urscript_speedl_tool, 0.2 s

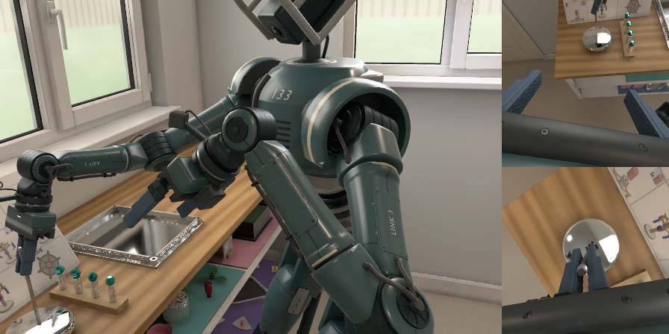R -475 486 814, -20 94 -27, -78 2 62, 8. L -153 305 662, -70 68 21, 51 27 81, 110. Base. Camera 660, -1 33 94, 100 3 0

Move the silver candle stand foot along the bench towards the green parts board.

speedl(in_tool([0.027, 0.010, -0.192, -0.07, 0.00, 0.17]), a=5) # right
rq_move(255) # right
speedl(in_tool([0.000, 0.000, 0.000, 0.00, 0.00, 0.00]), a=5) # left
rq_move(0) # left
set_base([0.000, 0.000, 0.00])
